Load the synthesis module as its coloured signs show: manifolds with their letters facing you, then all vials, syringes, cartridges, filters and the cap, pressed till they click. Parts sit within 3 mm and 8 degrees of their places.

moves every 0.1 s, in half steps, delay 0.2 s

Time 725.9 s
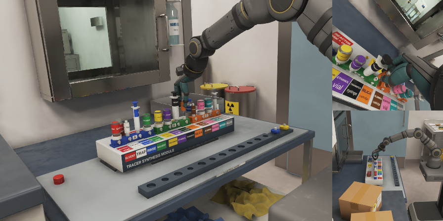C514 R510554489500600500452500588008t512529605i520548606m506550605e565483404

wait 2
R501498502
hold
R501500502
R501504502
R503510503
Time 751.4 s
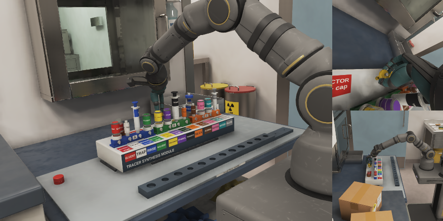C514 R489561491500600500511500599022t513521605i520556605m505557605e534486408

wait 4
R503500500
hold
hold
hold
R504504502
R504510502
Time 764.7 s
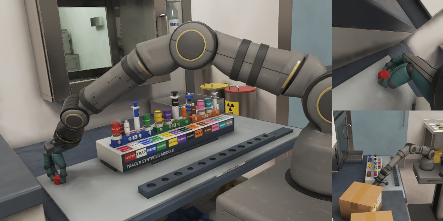C514 R422583426501600500420501560023t513520605i520555606m505556605e514503395

Ri499495499
R503496503i499494498m500494498
R510488512500502500500i499493498
R523474525500504500500
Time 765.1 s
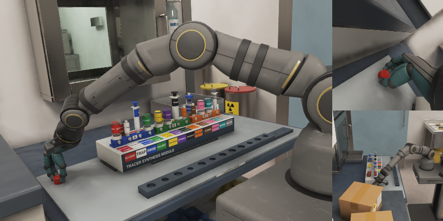C514 R422583426501600500420501560021t513522604i520556605m505555605e514503395

R541452546500508500500
R558434564500512500500
R568422576500514500500
R572418581500514500500
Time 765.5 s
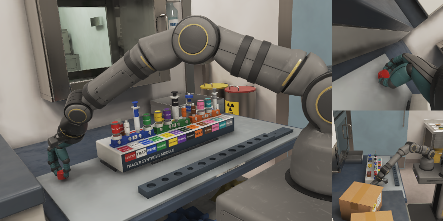C514 R425580429501600500421501562020t513522604i520555605m506555605e516500396

R572418581500514500500
R572418581500514500500
R572420581500516500500
R573424582500516500500
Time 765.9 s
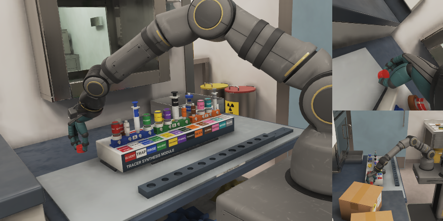C514 R437566443500600500427500568020t513522604i520555605m506555605e525489400

R577436584500516500500
R575452584500514500500
R563472570502512499500
R544488550500510497500
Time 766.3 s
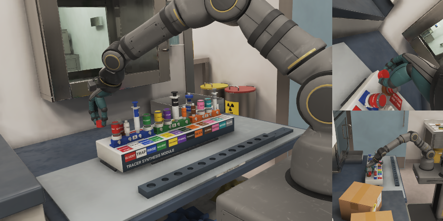C514 R449553457500600500433500574020t513522604i520555605m506555605e534482403

R524504526
R510512512
R504514505
R501510502
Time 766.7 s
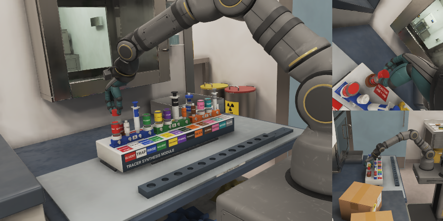C514 R458550466501600500438500578020t513522604i520555605m506555605e538481405

hold
hold
hold
R500506500506500498500
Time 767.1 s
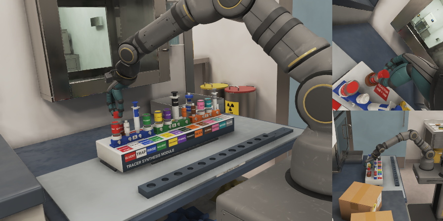C514 R458552467501600500438500579020t513522604i520555605m506555605e538481405

R499510498513500497500
R497514497513500497500
R499514498
R501512502
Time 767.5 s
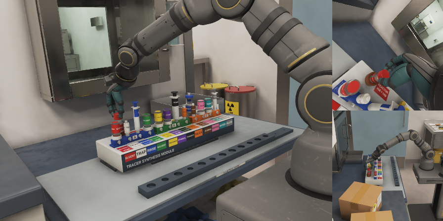C514 R458554467502600504438498579020t513522604i520555605m506555605e537481404

hold
hold
hold
hold
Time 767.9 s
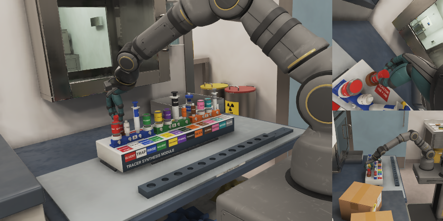C514 R458555467502600507438496579020t513522604i520555605m506555605e536481403

Rt501506499i500497500m500497499
R500498500t500499500i500499500m500499500
Ri500501500m500501500
Rt500499500i500502500m500502500
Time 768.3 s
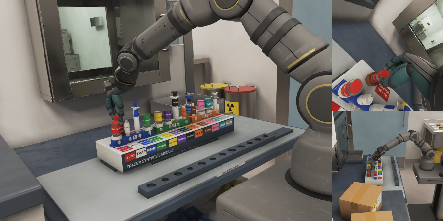C514 R458555467502600506438496579021t513522604i520555605m506555605e536481403

Rt500499500i500503500m500503500
Rt500497500i500503500m500503500
Rt500496500i500504500m500504500
Rt500497500
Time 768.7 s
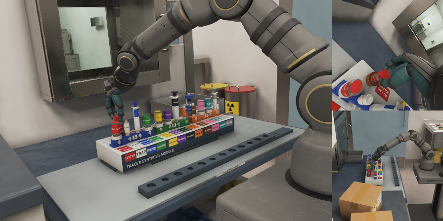C514 R458555467502600506438496579026t513520605i520558605m506558605e536481403

hold
R501496502
R503480500491500502500
R504464502487500506500t500504500i500497500m500497500
R504464502487500506500t500506500i500494500m500495500
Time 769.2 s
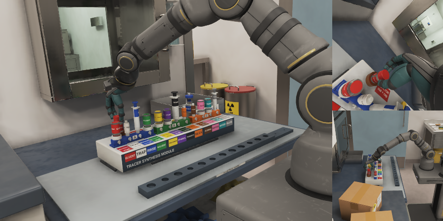C514 R458555467502600506438496579032t512517605i520561605m506561605e536481403

Rt500506500m500495500
Rt500505500i500494500m500495500
Rt500505500i500494500m500495500
R501502502t500504500i500494500m500495500
